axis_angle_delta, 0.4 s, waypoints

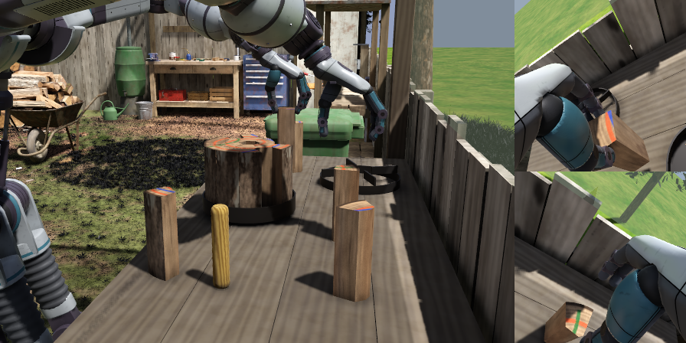R 802 -86 1119, 0 0 -100, 98 -22 0, 92, tips 21 2 153, 30 114 155, 6 115 154. L 689 281 1121, 1 2 -100, -100 6 -1, 44, tips 21 -24 153, 29 -88 155, 6 -90 155. Base. Camera 563 -1286 1344, 2 97 -26, 100 -2 -1

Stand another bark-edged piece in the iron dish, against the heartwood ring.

right position: 0.0 0.0 -0.1; rotation: -0.31 0.95 -0.09 0.1; gripper: 9.2; thumb: 0.0 0.0 0.0; index: 0.0 0.0 0.0; middle: 0.0 0.0 0.0
left position: -0.2 -3.2 0.3; rotation: -0.01 0.01 -1.00 26.5; gripper: 3.0; thumb: 0.2 -3.5 -1.0; index: 0.0 2.5 -0.7; middle: 0.0 1.3 -0.4
base: 0.0 0.0 0.0
